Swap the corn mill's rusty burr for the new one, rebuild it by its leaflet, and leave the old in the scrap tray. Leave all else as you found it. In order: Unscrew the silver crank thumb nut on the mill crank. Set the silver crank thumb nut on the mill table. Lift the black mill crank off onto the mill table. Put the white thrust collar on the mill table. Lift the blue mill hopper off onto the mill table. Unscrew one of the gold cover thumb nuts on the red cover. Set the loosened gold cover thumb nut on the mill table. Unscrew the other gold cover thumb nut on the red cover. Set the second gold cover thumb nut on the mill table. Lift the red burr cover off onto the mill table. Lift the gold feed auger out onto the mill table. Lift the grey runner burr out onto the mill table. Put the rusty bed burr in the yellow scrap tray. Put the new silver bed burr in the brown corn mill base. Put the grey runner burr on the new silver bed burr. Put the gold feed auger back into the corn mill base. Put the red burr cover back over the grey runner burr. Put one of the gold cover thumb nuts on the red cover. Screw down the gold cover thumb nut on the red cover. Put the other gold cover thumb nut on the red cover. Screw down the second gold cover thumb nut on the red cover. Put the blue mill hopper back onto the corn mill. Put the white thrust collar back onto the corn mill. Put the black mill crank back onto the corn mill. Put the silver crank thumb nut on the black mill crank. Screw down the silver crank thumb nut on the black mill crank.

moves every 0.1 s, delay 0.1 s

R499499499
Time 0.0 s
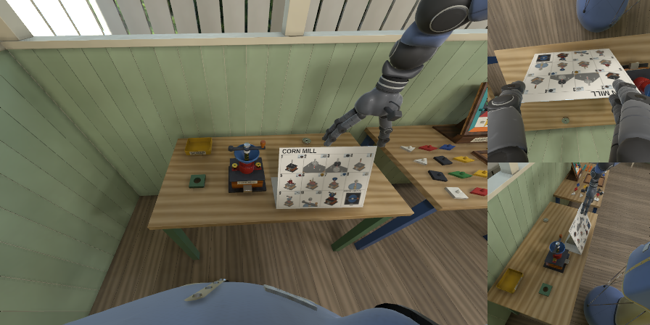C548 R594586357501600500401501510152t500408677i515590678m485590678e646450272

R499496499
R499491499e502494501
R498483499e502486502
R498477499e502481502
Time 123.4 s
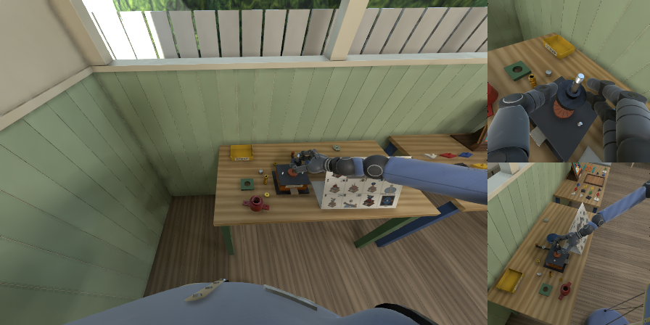C548 R570656398451559564571484569049t500469677i515541678m485541685e686563275

R499472500
R499472500
R499472500
R499474500
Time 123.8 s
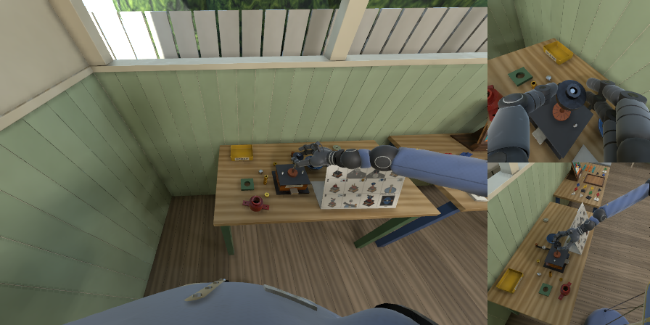C548 R570645398451559564571484569049t500469677i515541678m485541685e687559273

R499478500
R499487499
hold
hold
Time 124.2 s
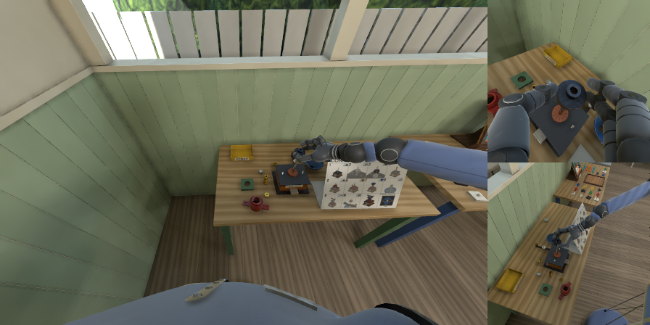C548 R570638398451559564571485569049t500469677i515541678m485541685e688556271

hold
R495490490
R491484480
R486491466e505496484
R481507455500500499500e505501484
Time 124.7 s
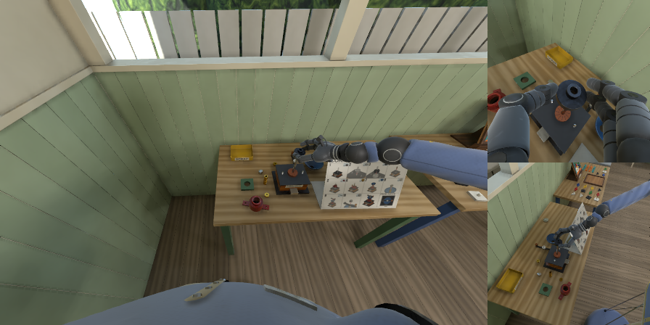C548 R568635394451559564571484569049t500469677i515541678m485541685e688555269

R479522452500500498500
R481532455
R483539460500500499500
R484544463500500499500e500521495
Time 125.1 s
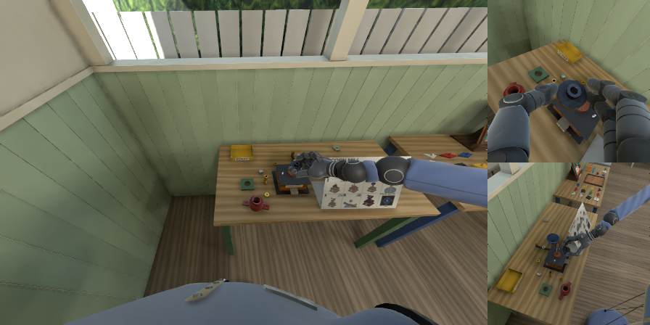C548 R561643375452560564571483569049t500470677i515541678m485541685e690559264

R486547467500500499500e496522501
R488550472500500498500
R490554477
R492556482499500499500
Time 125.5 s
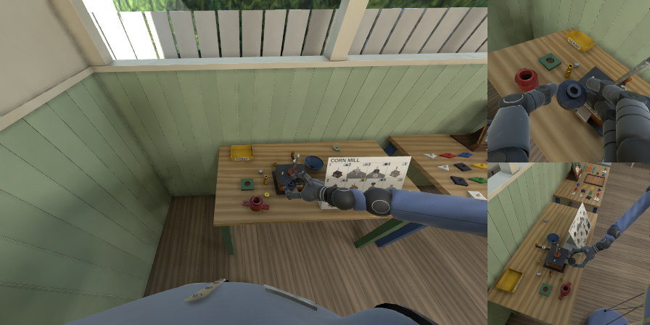C548 R555664362454561564571481568049t500470677i515541678m485541685e688569266

R495554488e491528509
R496551492500500499500e490526511
R498543495e491522509
R499532497
